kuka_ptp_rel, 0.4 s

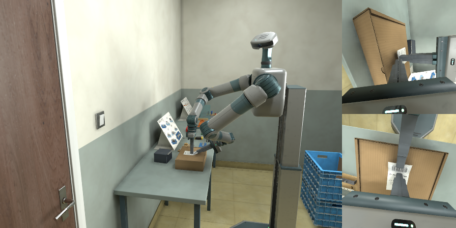R joints 73 25 -112 96 69 -64 79, 542 -109 87, 0 0 -100, 0 100 0, 0. L joints 52 -6 -124 94 -6 -104 32, 491 -111 94, 88 -1 -47, 47 -1 88, 0. Torso joints 938. Base. Camera 299 1650 775, 22 -95 -21, -98 -22 -1

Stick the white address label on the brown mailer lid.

L: PTP_REL {A1 0.03, A2 0.07, A3 -0.01, A4 0.07, A5 -0.10, A6 0.01, A7 0.06}
L: GRIP(13.1)
